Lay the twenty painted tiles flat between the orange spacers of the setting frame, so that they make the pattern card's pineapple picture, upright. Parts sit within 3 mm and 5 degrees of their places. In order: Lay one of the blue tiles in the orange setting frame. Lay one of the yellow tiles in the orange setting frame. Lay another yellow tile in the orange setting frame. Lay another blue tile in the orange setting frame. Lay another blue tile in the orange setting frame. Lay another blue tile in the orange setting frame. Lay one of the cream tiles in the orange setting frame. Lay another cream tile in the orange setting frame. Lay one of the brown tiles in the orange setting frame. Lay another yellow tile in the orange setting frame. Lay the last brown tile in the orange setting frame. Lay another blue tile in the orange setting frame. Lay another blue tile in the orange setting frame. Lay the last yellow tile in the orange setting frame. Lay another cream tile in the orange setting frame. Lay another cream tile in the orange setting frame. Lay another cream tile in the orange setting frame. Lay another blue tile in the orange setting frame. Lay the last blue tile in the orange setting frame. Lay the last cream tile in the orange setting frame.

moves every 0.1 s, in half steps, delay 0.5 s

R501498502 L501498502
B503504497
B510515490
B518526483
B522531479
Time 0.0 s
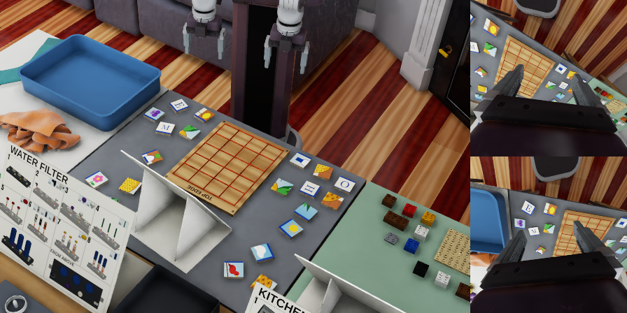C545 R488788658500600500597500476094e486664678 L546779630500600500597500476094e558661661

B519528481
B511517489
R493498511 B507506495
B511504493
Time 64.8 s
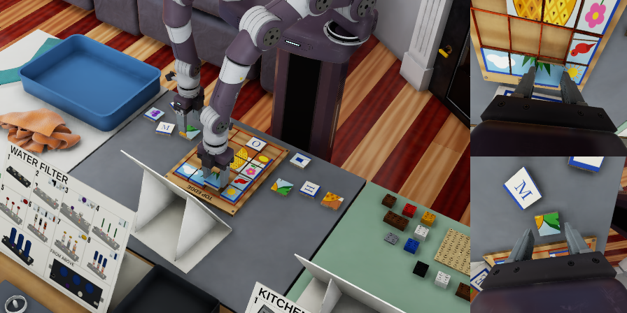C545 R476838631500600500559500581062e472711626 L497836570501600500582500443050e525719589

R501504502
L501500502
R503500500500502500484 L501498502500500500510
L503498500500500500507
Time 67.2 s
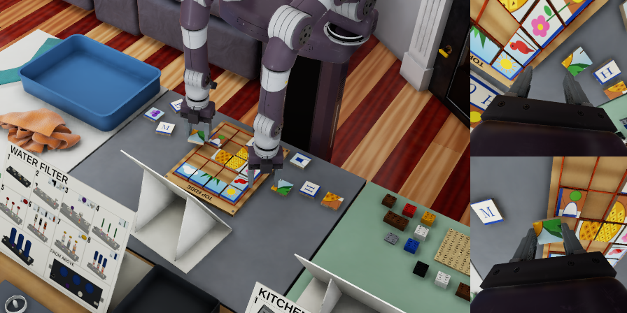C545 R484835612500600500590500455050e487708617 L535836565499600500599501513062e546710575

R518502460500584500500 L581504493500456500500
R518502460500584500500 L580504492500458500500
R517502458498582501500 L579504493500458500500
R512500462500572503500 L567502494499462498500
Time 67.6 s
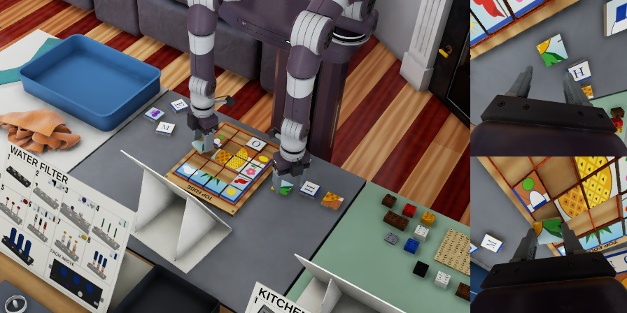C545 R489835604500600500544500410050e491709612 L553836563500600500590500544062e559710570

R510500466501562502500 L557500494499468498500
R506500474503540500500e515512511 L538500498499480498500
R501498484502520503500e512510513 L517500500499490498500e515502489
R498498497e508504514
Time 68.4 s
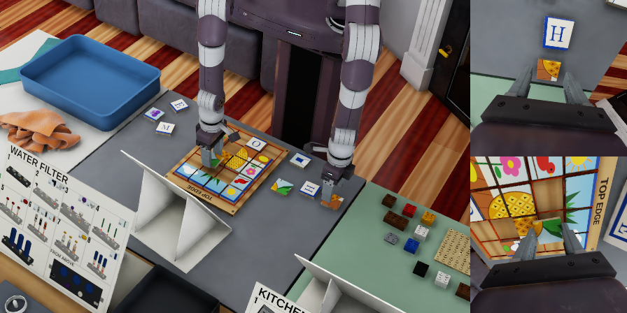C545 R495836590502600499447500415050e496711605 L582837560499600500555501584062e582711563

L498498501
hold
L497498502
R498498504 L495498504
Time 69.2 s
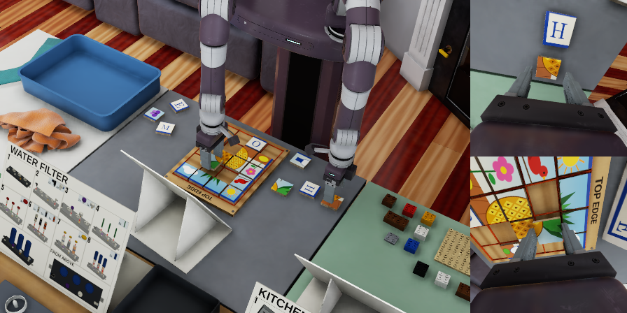C545 R495836589500600500443500418050e497712606 L582838559500600500554500584062e583711562

hold
hold
hold
R498508501 L500516500
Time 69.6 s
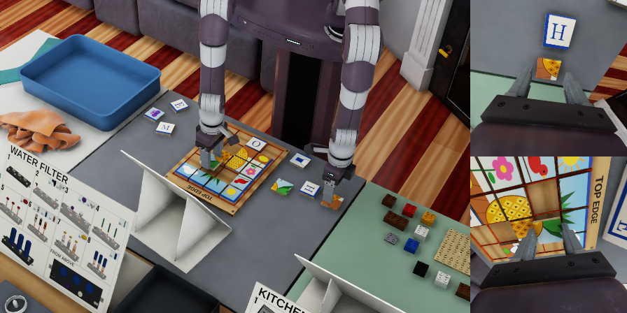C545 R495836589500600500443500418050e497712606 L582837560500600500554500584062e582711562

R500520500 L502534499
R499522498 L502534499
R500516500 L501526502
R500508500 L500514503
L500506503
hold
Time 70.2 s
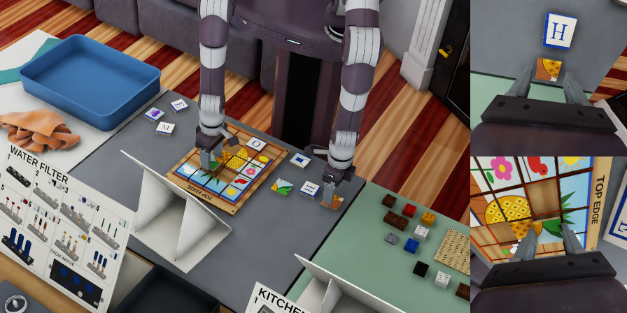C545 R495839589500600500443500418050e497714606 L582841559500600500554500584062e582715562

R500498503500500500510 L501498502500500500484
R500500503500500500507
L500498503
hold
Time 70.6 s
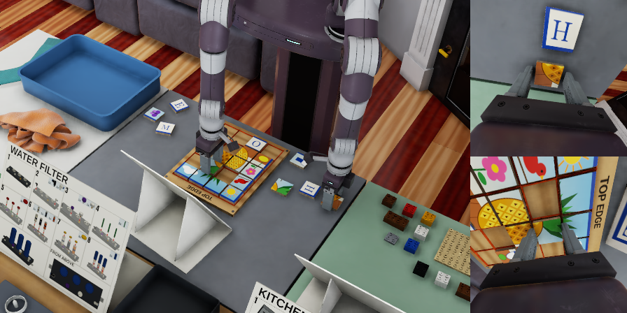C545 R495841588500600500443500418050e497717606 L582845559500600500554500584062e583719561

R500496503 L500494503
R498488504 L497480502500502500500
R496480508500500500505 L494464505500506500500
R482478523500496500500 L477456519500528500500
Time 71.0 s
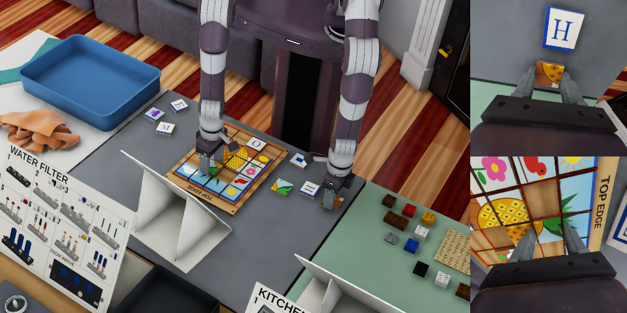C545 R495842589500600500443500418057e497717606 L582846559500600500554500584050e583719561

R468478541500492500500 L459456532500552500500
R456482556500490500500 L443466544500570500500
R451488565500488500500 L433480551500582500500
R449494569502486499500 L430490553501588502500
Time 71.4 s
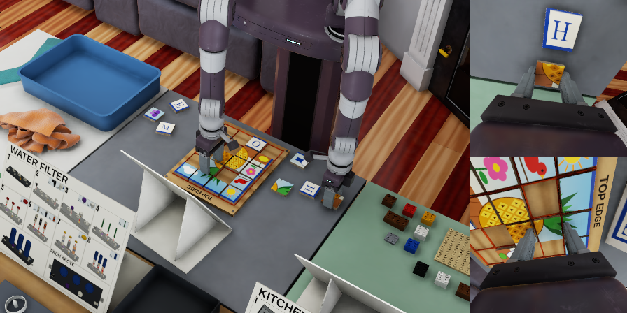C545 R494839589500600500443500418062e497715606 L582842559500600500555500583050e582715562

R449498566502486499500 L431496552503588500500
R449500566500488500500 L430498550501588502500
R446500566501488502500 L431500552501588502500
R446500566501486502500 L433498553501586502500
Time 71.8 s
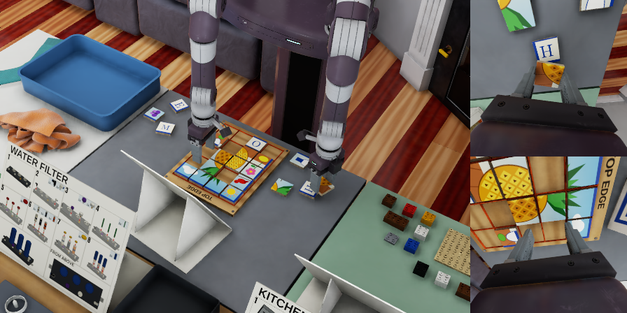C545 R487836598500600499449499414062e491711608 L572835566500600499584500554050e574709564

R449504566501486502500 L431498552501586502500
R449506566501488502500 L431500552503588500500
R451504565501488502500 L431502552503588500500
R456504559500488500500 L432502549501586502500
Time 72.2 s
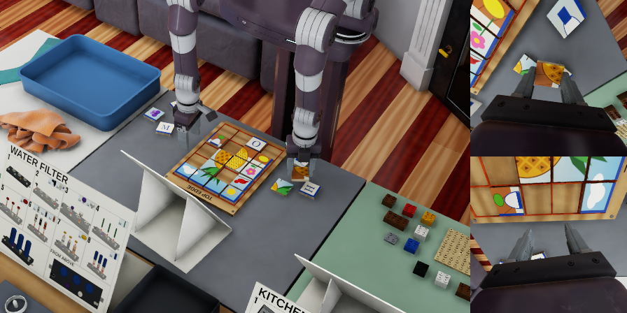C545 R475836613501600500458500409062e477709614 L557834577500600499600499490050e556708572

R462502550501490502500 L430502550501588502500
R476500532501494502500 L430502550501590502500
R489498515 L433504551503588500500
L432504549503588500500
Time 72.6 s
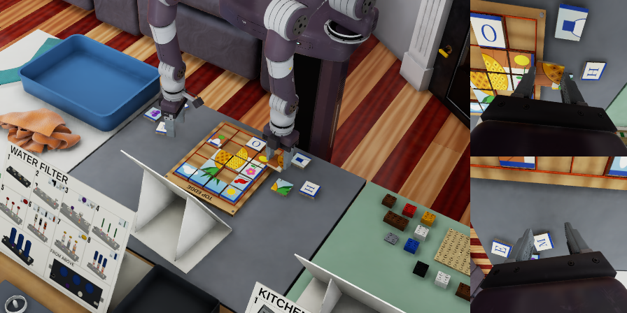C545 R464837627501600500467500406062e463710624 L541835589501600500573499432050e540708584

R501498502 L433502548501586502500e464506553
L440500543501578502500e467504546
L450500536501564502500e474504536
L469500522501542502500
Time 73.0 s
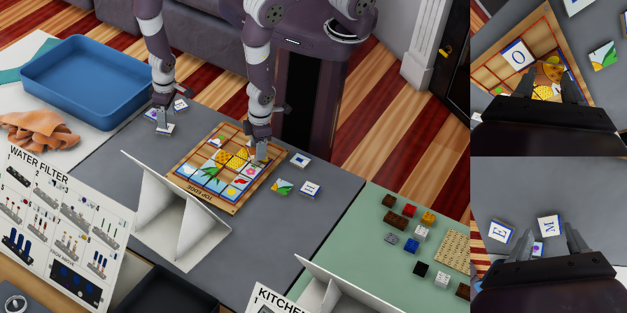C545 R456838636501600500473500404062e453711634 L524835601501600500507500400050e526709602

L487500512500522503500
L498500504
L500498500500502500500
hold
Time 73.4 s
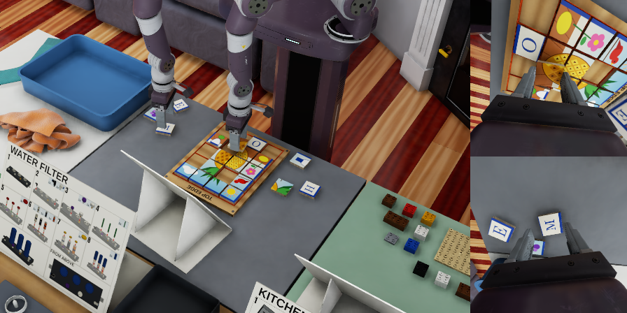C545 R456838636500600500473500404062e453711634 L511836611501600500452500412050e519710613

hold
hold
hold
R504498499 L504500499
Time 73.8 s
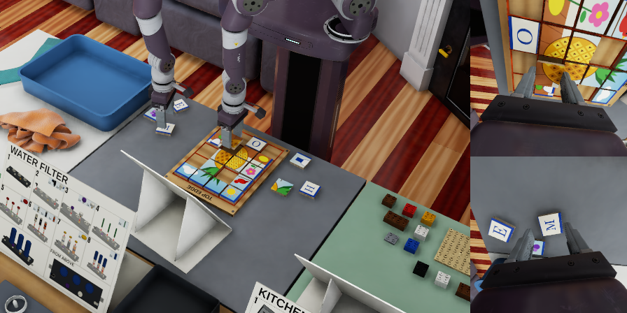C545 R456838636500600500473500404062e453711634 L509836612500600500443500418050e517710614

L507500500
hold
hold
R503498500
hold
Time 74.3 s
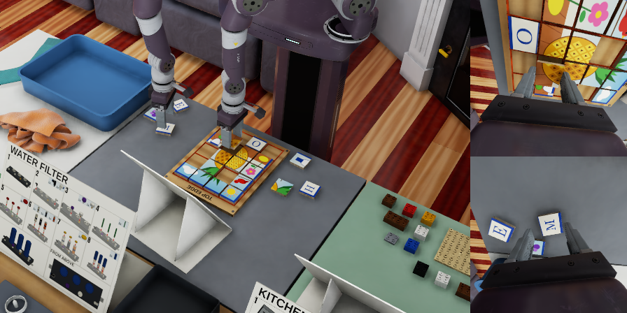C545 R456838636500600500473500404062e453711634 L509836612500600500443500418050e517710614

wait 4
R500516497 L500510500
R498532494500498500500 L500522500
R496532495 L503524500498500501500
R498524497 L503518500
R502514499 L503510500
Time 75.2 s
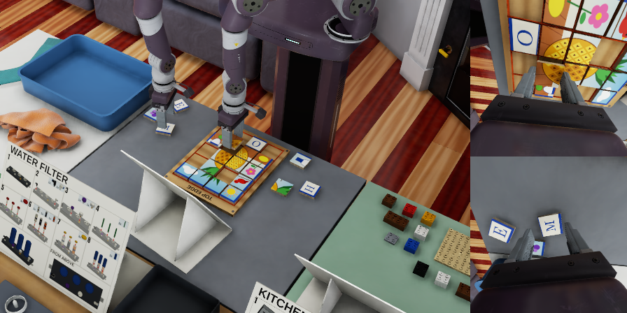C545 R457838636500600500473500404062e453711634 L509836612500600500443500418050e518710614

R503506500
hold
R502498499500500500484 L501498502500500500510
R502498499 L503500500500500500507
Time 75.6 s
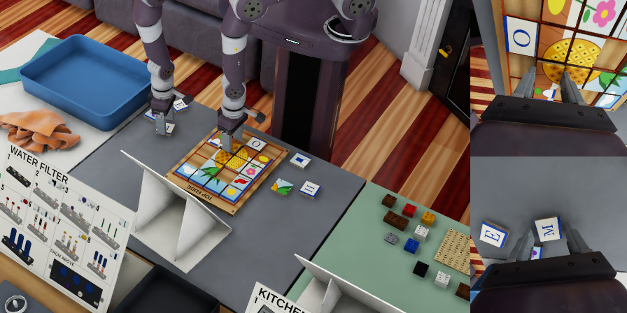C545 R456844635501600500474501403062e453718633 L509841612500600500443500418050e518715614

hold
hold
R501496502 L501496502
R503480500498498501500 L503488500
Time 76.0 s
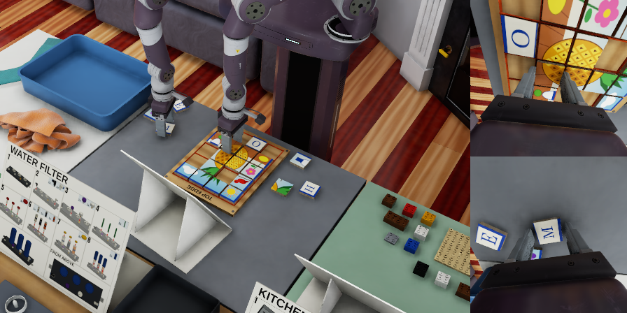C545 R456845635501600500474500403050e453719633 L509841612500600500443500418060e519716614

R507464500498492501500 L507480500500500500505
R525456497500472500500 L526478496
R543456494502450499500e526460471 L547478491e544480493
R556466489501430502500 L565482488
R565480488500420500500 L575488488e566490489
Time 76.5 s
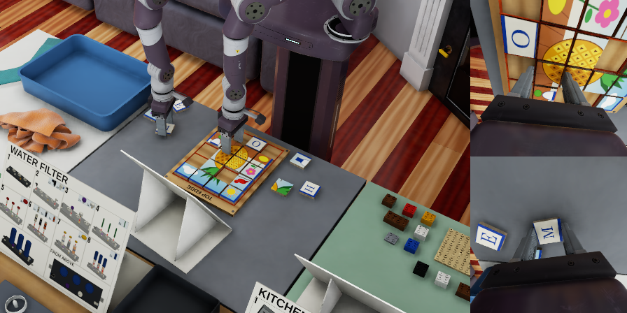C545 R456845635501600500474500403050e453717633 L509841612500600500443500418057e519715614

R569490487500416500500 L577494487500502500500e572496490
R568496488500414500500 L574496486e575500491
R568498488500414500500e531504478 L574498486e575500491
R565498488499416498500e560506460 L572500487e566502489
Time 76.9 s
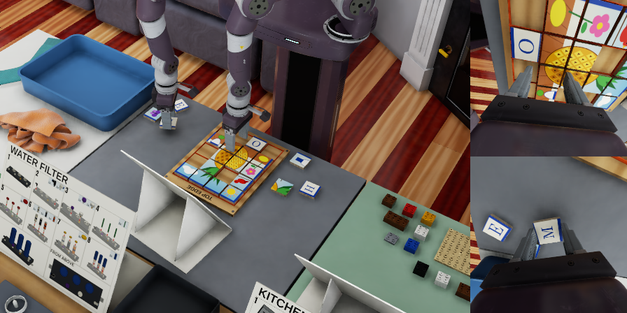C545 R462836634500600500502500400050e459709628 L515837610500600500443500418062e526710612

R558498488500428500500 L563500489e546502484
R552500490500436500500 L556502489499502498500e529502479
R547502491500438500500 L553504489
R553502491500430500500 L561504488
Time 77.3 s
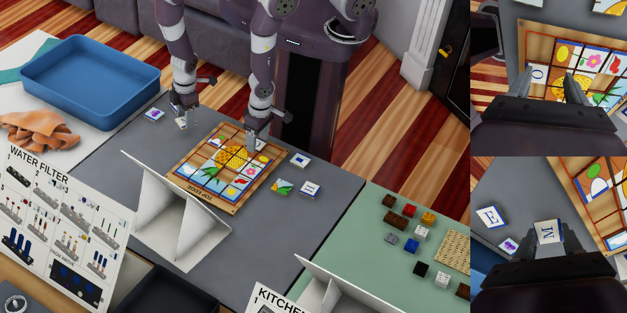C545 R474834631499600500555501416050e468709621 L530836608499600500443500418062e538710611

R563500489500420500500 L569504490
R568502488499416498500 L563504489500502500500
R565504488500416497500 L552502490
R563504489502416499500 L534500495
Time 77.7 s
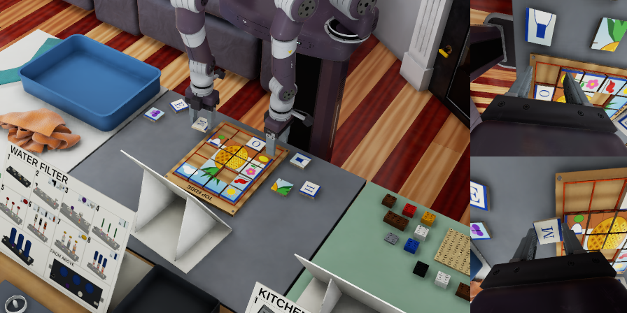C545 R488835628499600500594501465050e485710613 L546836604499600500442500419062e550710605

R562502487500418500500 L516500498
R556500489499426498500
R546500492499440498500 L500498500
R529500496499464498500
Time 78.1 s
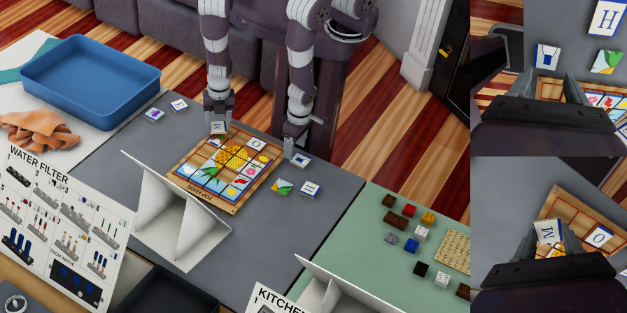C545 R502835626499600500597501524050e502711609 L559838602499600501441500419062e557711597

R514500499500482500500
R504498502500492500500
Le471506469
R498498501 Le471506469
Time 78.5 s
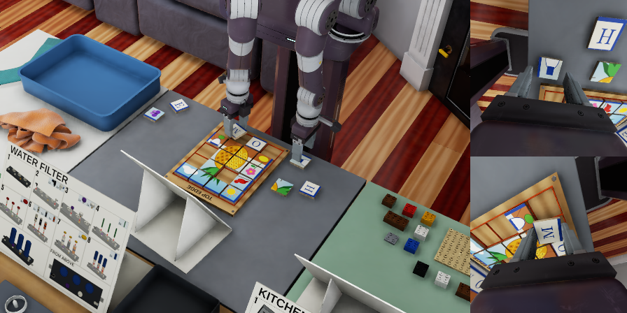C545 R515836623499600500567500574050e518711609 L563838601499600500441500419062e559711595

Re498500501 Le480506480
hold
hold
hold
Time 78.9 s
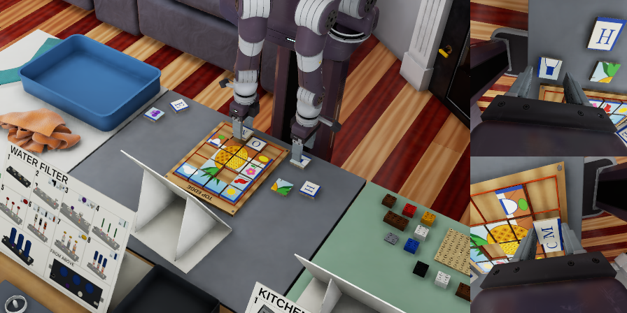C545 R518836622499600500556500583050e520711609 L563838601500600500441500419062e557712594

hold
L500498503
R498500501 L498498504
hold
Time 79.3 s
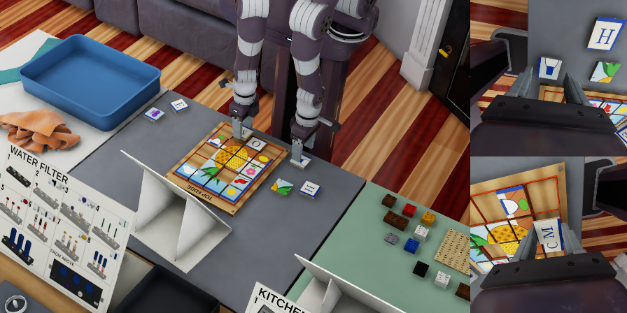C545 R518836622500600500556500583050e520711609 L563838601500600500441500419062e555712591

R500498503
hold
hold
hold
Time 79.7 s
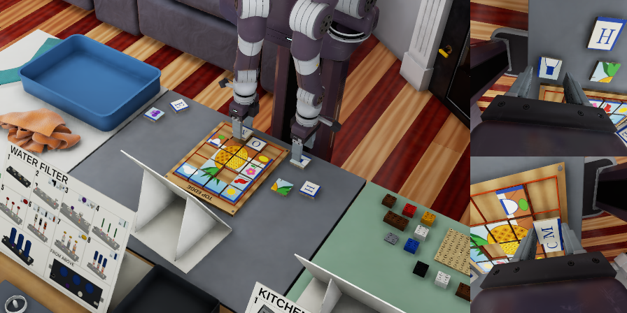C545 R518836622500600500557500582050e520711609 L562838601500600500441500419062e555712592

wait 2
R499510506 L501516502
R497522507500500497500 L501534502499500498500e486540488
R496524505 L501536502
R498516504 L500526500
R500508503 L501514502
R501504504 L500506503
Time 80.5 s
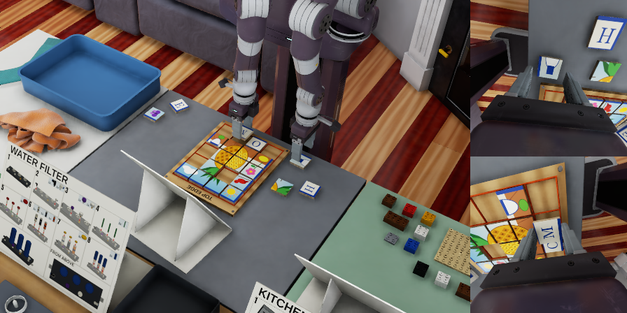C545 R518837622500600500557500582050e520712609 L562838601500600500441500419062e555714591

hold
R498500501500500500510 L498498501498500501484
R498500501500500500507 L501498502
hold
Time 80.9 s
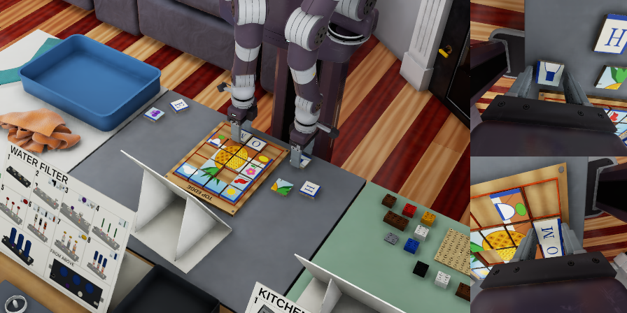C545 R517841623501600500557499583050e518716609 L562845601500600500441500419062e553720590

R501498502
R501496502 L500496503
R500488503 L498482501500498500500
R491480509500502500505 L489466498500494500500
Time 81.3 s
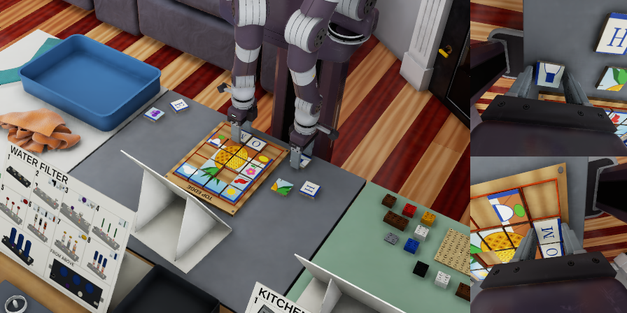C545 R517842623501600500557499582060e518717609 L562846601500600499441500419050e553721590

R467476529500508500500 L461456494500476500500
R440478550500514500500 L429458490500456500500
R416482568498520501500 L400468488502438499500
R402490580498524501500 L383480491502430499500
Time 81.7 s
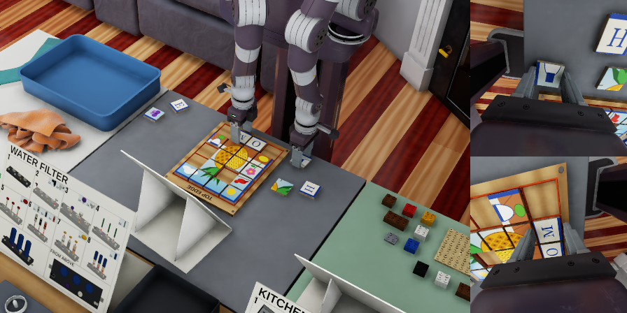C545 R517841623501600500557499582057e518716609 L562845601500600499441499419050e553719590

R398496584501524502500 L377490497500426500500
R401500581501524502500e321518570 L381496502501426502500
R410502577500522503500 L390500508501430502500
R419504568501520504500 L398500512500438500500e412504511
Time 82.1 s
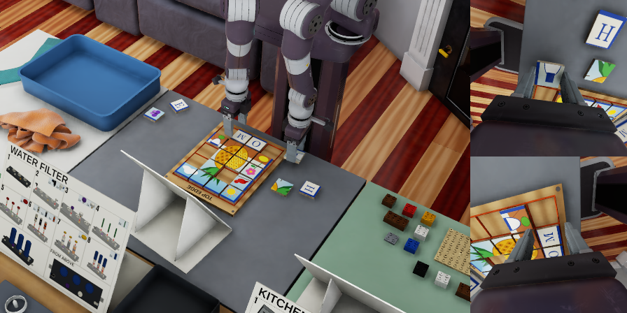C545 R508837630501600500562499578062e502714610 L552837599500600499462499407050e545710596

R434504555502516503500 L415500512498448501500
R457504536501510502500 L438504510498462501500
R476502522501506502500 L460502509500474503500
R482500516501506504500 L466500507500478503500
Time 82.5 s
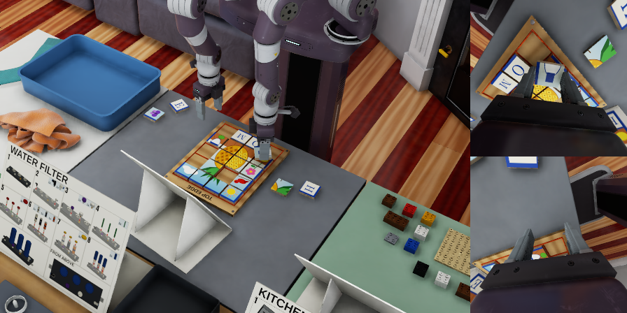C545 R486836648502600500575499566062e463717626 L526835599500600500516500401050e531709603

R482500516500506503500 L466500507500480500500
R480500517501504502500 L468502511500480500500
R479500515501504502500 L468502511500480500500
R482500516500506500500 L461500514500474500500
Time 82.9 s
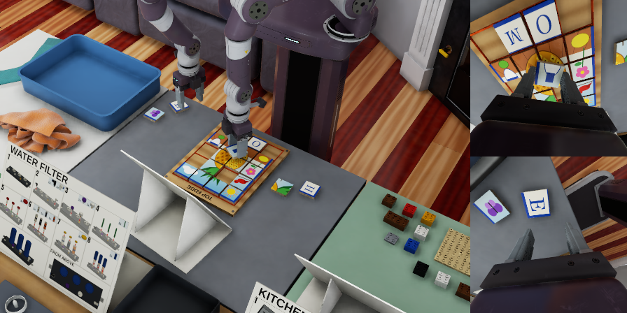C545 R474837657501600500581499558062e449718640 L511836602501600500547499411050e519709604

R485498513 L441500520497462500500
R490498510 L436500524497458500500
R496498505501502502500 L458500518498470501500
L483500510501486502500
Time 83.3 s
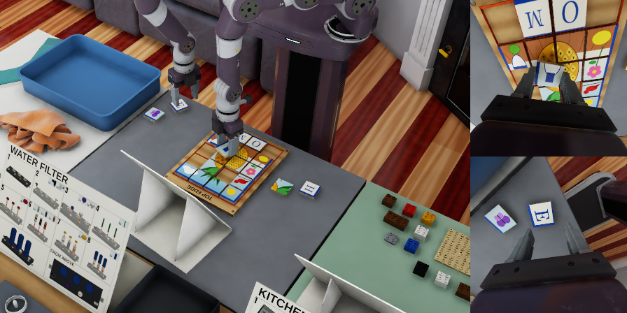C545 R470837661500600500583500555062e445717648 L504836604500600500560500420050e513710606

L495498504
hold
hold
hold
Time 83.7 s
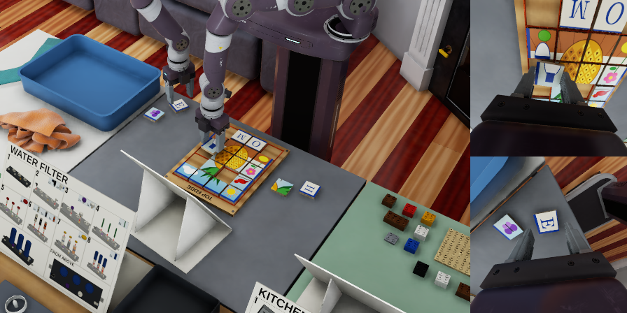C545 R465838664500600500585500553062e441716653 L491836608501600499580499440050e510713613

hold
hold
R504498499 L504498499
hold
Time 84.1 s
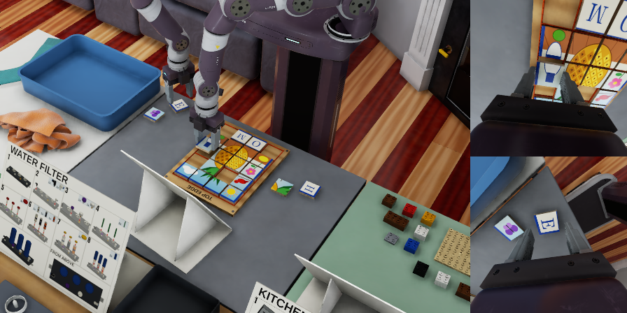C545 R466838664500600500585500552062e442716653 L490836609500600500582500443050e510713613

L504498499
hold
hold
hold
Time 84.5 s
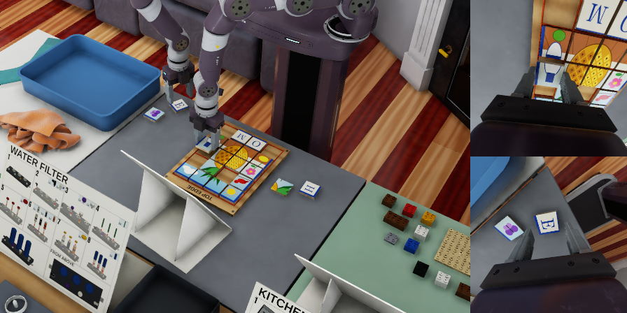C545 R466838664500600500585500552062e442716653 L490836609500600500582500443050e510713613

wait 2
R498518501500498500500 L500510500498498501500
R497536502 L500520500
R497536502 L500520500
R498526501 L502514499
R500514500 L502508499
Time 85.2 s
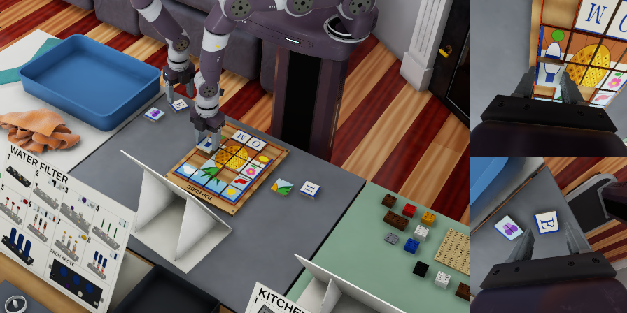C545 R466838664500600500585500552062e442717653 L490836609500600500582500443050e510713613

R503504500
L503500500
R503500500500498500484 L503500500501500502510
L503498500501500502507
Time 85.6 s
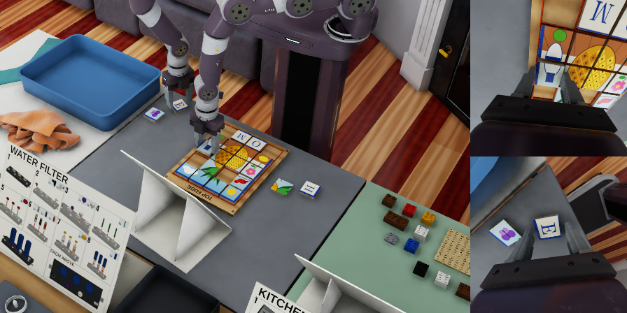C545 R465844664500600500585500553062e441724654 L489840609500600499583500444050e510717613

L503498500500500500500
hold
R503496500 L503496500
R503480500500502500500 L503488500
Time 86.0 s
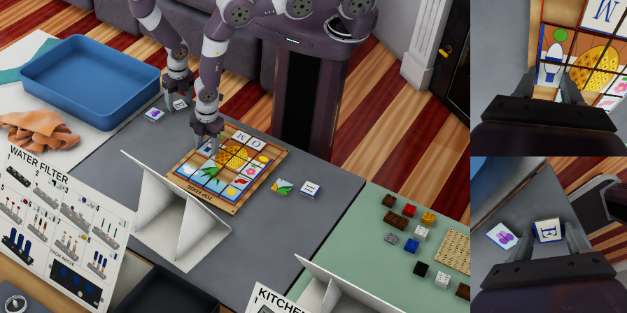C545 R465846664500600500585500553062e441724654 L489841608500600499583500444050e510718613

R505464496500508500500 L508482497500500500505
R516456488500528500500 L528478485
R528456480500550500500 L549478469
R538466470500566500500 L567484459500498500500
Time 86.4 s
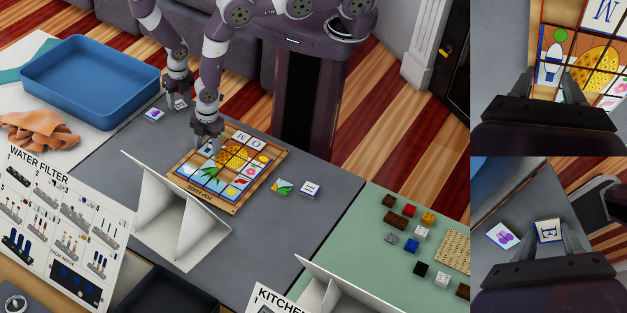C545 R465846664500600500584500554050e441724654 L490841608500600500583500444057e510718613

R543480467500578500500 L576490455
R546490465499584498500 L579494453500498500500
R547496466499584498500 L578498451
R544498466499582498500 L578498451
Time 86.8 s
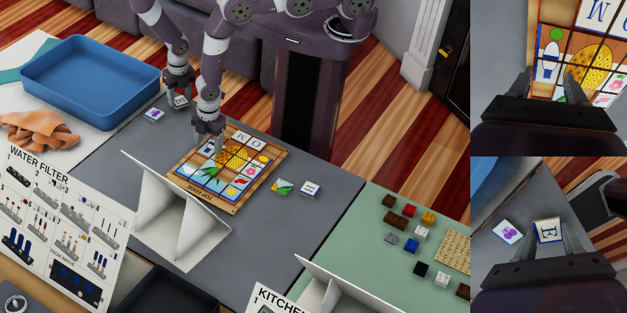C545 R466840663500600500589500545050e443719651 L492838607500600500583500444062e510714611

R544500466499582498500 L581500452499498498500
R546500464499582498500 L579502453
R547500466499584498500 L579504453499498498500
R547500466497584500500 L581506452
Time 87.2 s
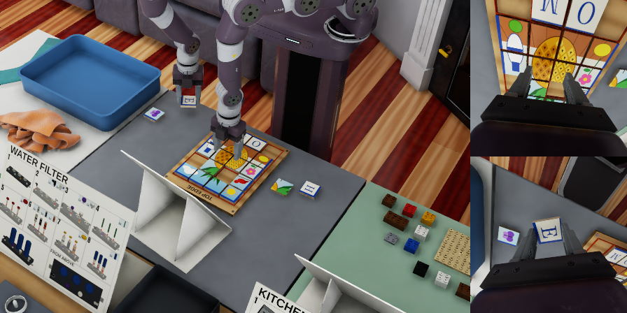C545 R476835655500600501598500482050e456715634 L509836596499600500584501445062e517710596

R544502466499584498500 L578506454
R544502466499584498500 L570504460499498498500
R544504466499584498500 L559502465
R544504466499584498500 L538500478
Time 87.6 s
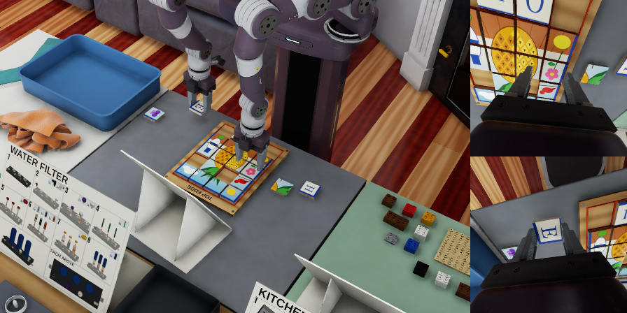C545 R485835647500600501569501428050e472715621 L526836585499600500584501446062e527710582

R543504467499582498500 L519500489
R537502469499572498500
R530502473500560500500 L501498502500500500500
R521500485500540500500
